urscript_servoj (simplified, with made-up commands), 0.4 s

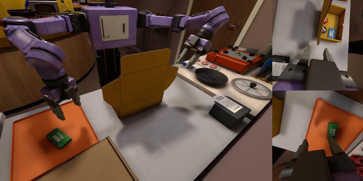R joints 95 56 82 77 -53 -105 16, 579 -377 111, 0 1 -100, 62 -78 -1, 69. L joints 92 31 102 58 -34 -108 -26, 633 141 223, -3 -51 -86, -100 0 3, 45. Torso joints 706. Base. Camera 981 -323 467, -68 40 -62, 49 87 4
right: servoj([1.6603, 0.9748, 1.4352, 1.3432, -0.9196, -1.8404, 0.2745])
right: rq_move(67)
left: servoj([1.5992, 0.5390, 1.7868, 1.0189, -0.5851, -1.8765, -0.4455])
left: rq_move(134)
set_torso([0.706])
set_base([0.000, 0.000, 0.0000])

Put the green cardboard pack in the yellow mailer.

right: servoj([1.5452, 0.9028, 1.4741, 1.0329, -0.9837, -1.7501, 0.1539])
left: servoj([1.5971, 0.5415, 1.7870, 1.0221, -0.5860, -1.8745, -0.4469])
set_torso([0.707])
